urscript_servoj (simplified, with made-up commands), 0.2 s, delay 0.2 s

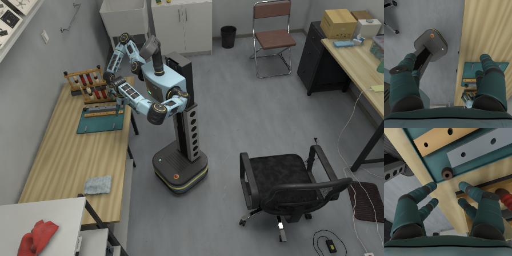R joints 45 121 -76 138 -96 62 -100, 225 -433 870, -7 -5 -100, 54 -84 0, 38, tips 19 -27 131, 19 27 131, -19 28 130, -19 -28 131. L joints 114 27 -82 109 -63 100 50, 349 37 1126, 0 0 -100, 81 -59 0, 112, tips 19 66 131, 19 -66 131, -19 -66 131, -19 66 131. Torso joints 684. Base. Camera 784 1250 2262, -41 -54 -74, -76 65 -5
right: servoj([0.7940, 2.1044, -1.3327, 2.4025, -1.6775, 1.0769, -1.7524])
right: rq_move(168)
right: set_thumb([0.019, -0.027, 0.131])
right: set_index([0.019, 0.027, 0.131])
right: set_middle([-0.019, 0.028, 0.130])
right: set_ring([-0.019, -0.028, 0.131])
left: servoj([1.9973, 0.4645, -1.4335, 1.9039, -1.0971, 1.7390, 0.8784])
left: rq_move(0)
left: set_thumb([0.019, 0.066, 0.131])
left: set_index([0.019, -0.066, 0.131])
left: set_middle([-0.019, -0.066, 0.131])
left: set_ring([-0.019, 0.066, 0.131])
set_torso([0.684])
set_base([0.000, 0.000, 0.0000])

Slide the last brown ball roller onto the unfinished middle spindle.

right: servoj([0.7174, 1.9790, -1.4236, 2.3285, -1.8279, 0.9714, -1.6644])
right: set_thumb([0.019, -0.028, 0.131])
right: set_ring([-0.019, -0.028, 0.130])
set_base([0.000, 0.000, 0.0002])
